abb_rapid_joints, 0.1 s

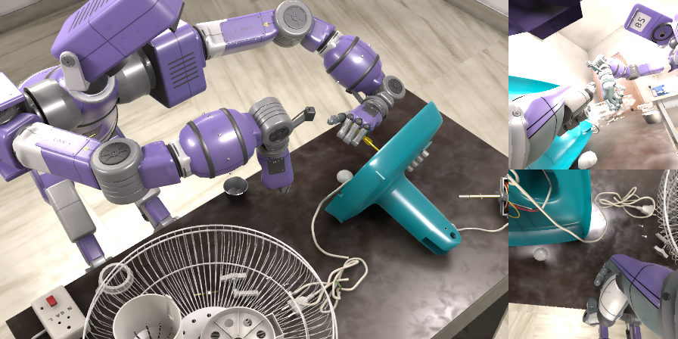R joints 136 -16 -86 60 -75 90 -76, 433 254 92, -64 37 -67, 62 -26 -74, 16, tips 17 25 106, 17 68 107, 6 44 74, -10 40 66. L joints -41 101 43 62 22 95 75, 458 407 64, 12 -84 -53, -40 45 -80, 0, tips 54 -100 78, 23 -46 56, 5 -44 52, -13 -42 47. Torso joints 213. Camera 1203 -369 1143, -55 40 -73, 61 79 -3
T_ROB_R: MoveAbsJ [136.5,-16.4,-85.9,60.2,-75.0,89.5,-76.2], vmax, fine, tool0;
T_ROB_R: g_MoveTo 15.6;
T_ROB_R: Set_thumb [16.8,25.4,106.3];
T_ROB_R: Set_index [17.4,68.4,107.4];
T_ROB_R: Set_middle [6.3,43.5,73.9];
T_ROB_R: Set_ring [-9.9,40.0,66.1];
T_ROB_L: MoveAbsJ [-40.9,100.8,42.5,62.4,22.1,94.8,74.9], vmax, fine, tool0;
T_ROB_L: g_MoveTo 0.0;
T_ROB_L: Set_thumb [54.3,-99.6,77.9];
T_ROB_L: Set_index [22.9,-45.9,55.9];
T_ROB_L: Set_middle [4.9,-43.7,51.7];
T_ROB_L: Set_ring [-12.5,-42.2,47.4];
Set_torso [213.3];

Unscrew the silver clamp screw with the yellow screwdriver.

T_ROB_R: g_MoveTo 15.4;
T_ROB_R: Set_thumb [16.9,25.6,105.7];
T_ROB_R: Set_index [17.6,68.6,107.9];
T_ROB_R: Set_middle [6.3,43.5,74.0];
T_ROB_R: Set_ring [-9.9,40.0,66.2];
T_ROB_L: MoveAbsJ [-43.6,99.4,42.8,66.1,31.7,93.0,73.9], vmax, fine, tool0;
T_ROB_L: Set_thumb [54.9,-99.5,78.0];
T_ROB_L: Set_index [23.1,-48.1,55.1];
T_ROB_L: Set_middle [4.9,-47.6,52.5];
T_ROB_L: Set_ring [-13.1,-43.9,45.8];
